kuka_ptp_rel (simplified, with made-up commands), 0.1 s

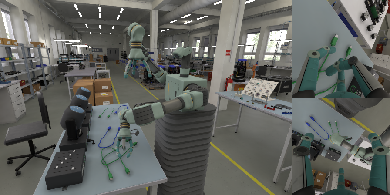R joints 133 2 -85 73 -100 136 119, 379 56 1376, 0 0 -100, 0 100 0, 142, tips 0 -82 147, 71 41 147, -71 41 147. L joints 85 17 -111 100 120 -137 34, 489 196 936, 15 63 -76, 18 74 65, 36, tips 0 -28 102, 21 -13 147, -21 -12 147. Torso joints 438. Base. Camera 574 932 1505, -27 -92 -29, -96 28 1

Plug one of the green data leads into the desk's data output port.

R: PTP_REL {A1 0.06, A2 -0.02, A3 -0.02, A4 -0.07, A5 0.01, A6 0.05, A7 -0.07}
L: PTP_REL {A1 -0.21, A2 -0.77, A3 -0.10, A4 -4.03, A5 2.76, A6 0.23, A7 1.77}
L: GRIP(35.8)
